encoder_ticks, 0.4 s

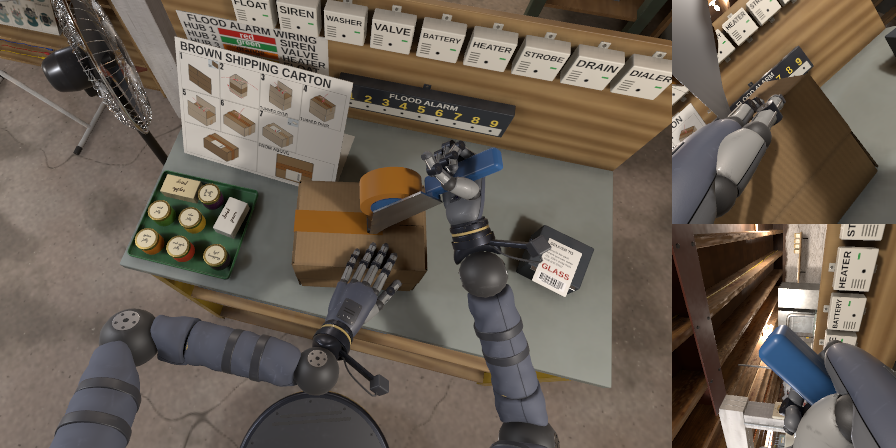R joints 13 36 -2 117 18 -12 144, 587 -273 444, 49 65 59, 86 -49 -17, 10, tips 15 8 124, 23 26 80, 5 39 66, -10 33 63, -18 28 81. L joints 60 5 -97 110 -2 -78 81, 425 -170 138, 36 -22 -91, -77 48 -42, 31, tips 55 -104 74, 28 -145 94, 4 -154 101, -18 -145 97, -40 -123 85. Torso joints 798. Base. Camera 243 -100 992, 37 -2 -93, -7 -100 -1
2194,2452,2030,3374,2251,1910,3688,10,15,8,124,23,26,80,5,39,66,-10,33,63,-18,28,81,2731,2108,946,3304,2030,1162,2968,31,55,-104,74,28,-145,94,4,-154,101,-18,-145,97,-40,-123,85,798,0,0,2048

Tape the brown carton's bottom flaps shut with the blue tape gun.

2141,2527,2072,3323,2286,2012,3739,11,15,8,124,23,26,80,4,42,61,-12,35,57,-17,28,80,2731,2106,950,3295,2052,1167,2963,29,55,-104,74,26,-144,97,4,-152,102,-18,-143,100,-40,-123,85,798,0,0,2048
